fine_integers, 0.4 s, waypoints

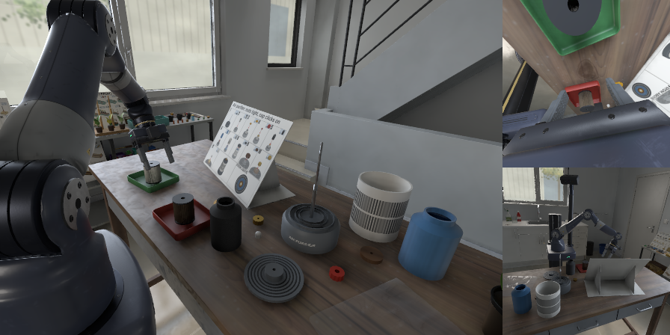R 364 404 113, 7 -48 -88, 99 14 0, 74. Base. Camera 104 -372 438, 59 70 -40, 77 -64 3
36418,40408,11301,17869,20598,-4570,7424,0,0,0

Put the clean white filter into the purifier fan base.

37029,50830,12116,16650,21488,-4199,7424,14,3,0
